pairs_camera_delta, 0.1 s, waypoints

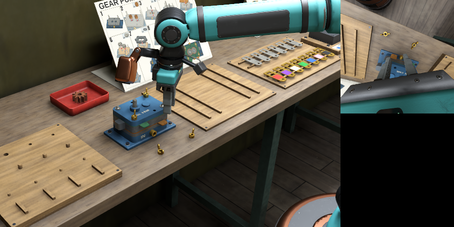R -3 -22 1330, -3 85 53, -23 51 -83, 33. Camera 795, 3 -85 -53

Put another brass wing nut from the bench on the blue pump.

position x=+30 y=+10 z=+16 rotation rx=+0.5 ry=-28.8 rz=-18.1
